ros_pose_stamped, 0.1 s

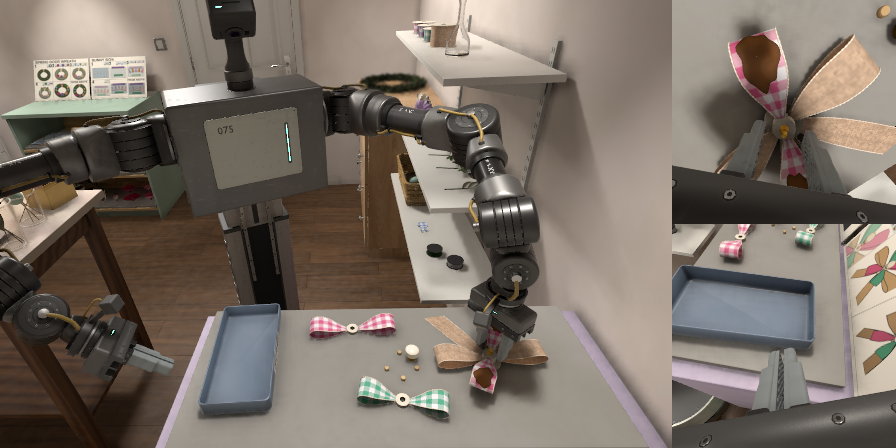R 463 -285 108, 25 72 -64, 96 -11 25, 3. L 648 305 64, 0 -1 -100, -99 -16 0, 39. Base. Camera 1022 -162 688, -79 31 -53, 39 92 -4
right_pose: {position: {x: 0.4628, y: -0.2854, z: 0.1078}, orientation: {x: -0.640, y: -0.641, z: -0.380, w: 0.185}}
right_gripper: {position: 0.0030}
left_pose: {position: {x: 0.6475, y: 0.3050, z: 0.0641}, orientation: {x: 0.762, y: -0.648, z: 0.002, w: 0.002}}
left_gripper: {position: 0.0390}
base: {forward: 0.0000, left: 0.0000, turn_left: 0.000}

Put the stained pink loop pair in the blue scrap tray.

right_gripper: {position: 0.0065}
left_pose: {position: {x: 0.6477, y: 0.3049, z: 0.0460}, orientation: {x: 0.762, y: -0.648, z: 0.002, w: 0.001}}
